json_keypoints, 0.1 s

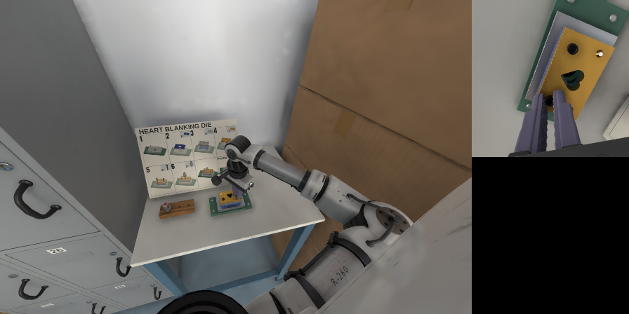R 587 -227 70, 1 0 -100, 94 33 1, 9. Base. Camera 246 -40 571, 69 -36 -63, -47 -89 0
{"arm": {"points": [586.3, -226.6, 189.5, 573.8, -231.6, 69.4, 600.9, -221.9, 69.6]}, "base": [0.0, 0.0, 0.000]}

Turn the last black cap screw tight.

{"arm": {"points": [586.2, -227.0, 189.5, 577.9, -225.4, 69.4, 597.6, -228.7, 69.7]}, "base": [-0.1, 0.0, 0.000]}
